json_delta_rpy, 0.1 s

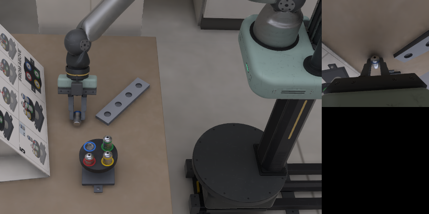R 678 270 18, 1 49 -87, -100 2 0, 23. Camera 614 1301 1273, -11 -64 -76, -99 7 9

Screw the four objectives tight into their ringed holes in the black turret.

{"arm": {"position": {"x": 0.0, "y": 0.0, "z": 8.7}, "rotation": {"roll": 0.1, "pitch": -0.4, "yaw": 0.5}, "grip": 0.13}}
